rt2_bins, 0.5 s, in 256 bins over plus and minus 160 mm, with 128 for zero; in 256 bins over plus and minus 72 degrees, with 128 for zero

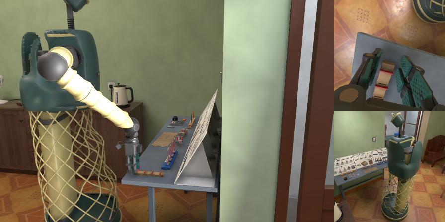R 484 -466 35, 0 1 -100, 17 99 1, 39. Base. Camera 745 -1822 675, -5 97 -24, 100 5 -2

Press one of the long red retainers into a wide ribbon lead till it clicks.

0 128 127 128 128 129 128 204 128 128 128
